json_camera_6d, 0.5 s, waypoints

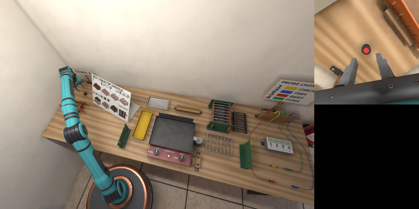R -727 -149 1338, 7 51 85, -69 64 -33, 43. Base. Camera 1957, -7 -51 -86
{"arm": {"position": [-0.727, -0.149, 1.338], "rotation": [0.717, 0.568, -0.403, -0.693, 0.643, -0.327], "gripper": 0.043}, "base": [0.000, 0.000, 0.000]}

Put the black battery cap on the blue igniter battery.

{"arm": {"position": [-0.721, -0.114, 1.399], "rotation": [0.723, 0.565, -0.397, -0.687, 0.648, -0.329], "gripper": 0.048}, "base": [0.000, 0.000, 0.000]}
